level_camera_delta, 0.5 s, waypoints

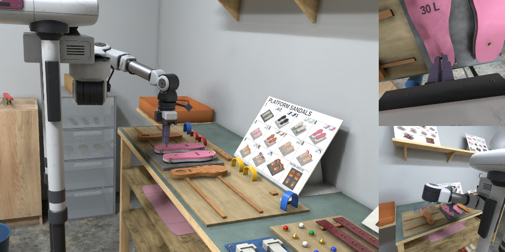R -68 434 1473, -1 100 0, 38 0 -93, 5. Base. Camera 508, 1 25 97, 100 -6 0

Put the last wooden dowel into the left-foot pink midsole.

R500512499499501499495 B499500500
